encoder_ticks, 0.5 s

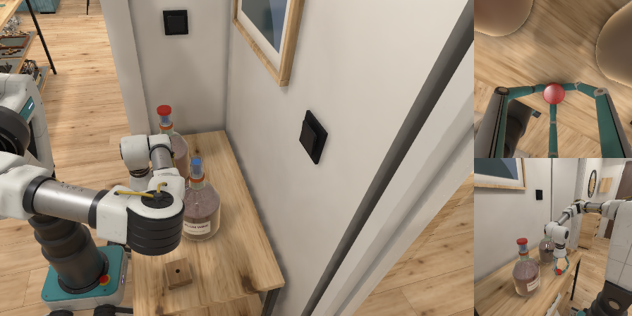R joints 93 24 -110 122 -102 74 -1, 318 -8 773, 0 0 -100, 18 -98 0, 40, tips 0 -24 198, 23 15 199, -23 14 199. Torso joints 306. Camera 486 -680 1649, 14 72 -68, 99 -14 6
3103,2326,796,3431,884,2884,2037,40,0,-24,198,23,15,199,-23,14,199,306

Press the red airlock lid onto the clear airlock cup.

3151,2342,842,3459,953,2920,2031,25,0,2,189,-14,-8,182,14,-8,182,306
